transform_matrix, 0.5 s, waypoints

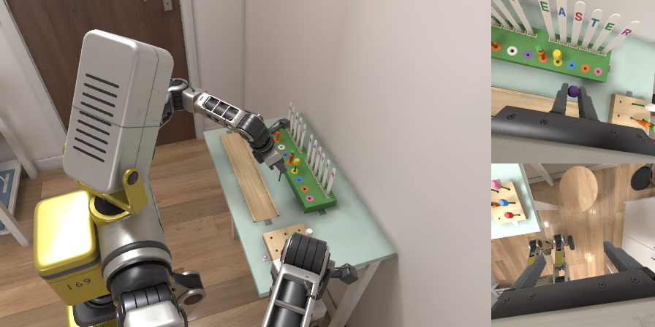R 298 -286 261, 0 0 -100, 0 -100 0, 110. L 509 176 129, 49 -6 -87, -7 -100 2, 20. Base. Camera 114 -502 947, 26 64 -72, 93 -37 1
right matrix: 1.000 -0.001 0.000 0.298 -0.001 -1.000 0.001 -0.286 0.000 -0.001 -1.000 0.261; gripper: 0.110
left matrix: 0.870 -0.069 0.488 0.509 -0.048 -0.997 -0.055 0.176 0.490 0.025 -0.871 0.129; gripper: 0.020
base: 0.000 0.000 0.000

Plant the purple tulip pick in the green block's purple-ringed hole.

right matrix: 1.000 -0.001 0.001 0.298 -0.001 -1.000 0.000 -0.286 0.001 0.000 -1.000 0.261
left matrix: 0.869 -0.070 0.489 0.578 -0.041 -0.997 -0.068 0.283 0.493 0.039 -0.869 0.125; gripper: 0.000
